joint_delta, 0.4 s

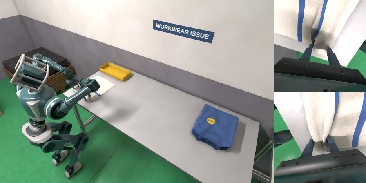R joints 118 28 -124 116 107 -64 -14, 382 -105 820, -2 -1 -100, 100 -1 -2, 45. L joints 119 34 -120 118 95 -66 -11, 421 121 847, 19 0 -98, -98 0 -19, 48. Torso joints 259. Base. Camera -273 -1182 1923, 62 43 -66, 58 -82 0

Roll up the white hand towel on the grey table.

L509501472578332526637502
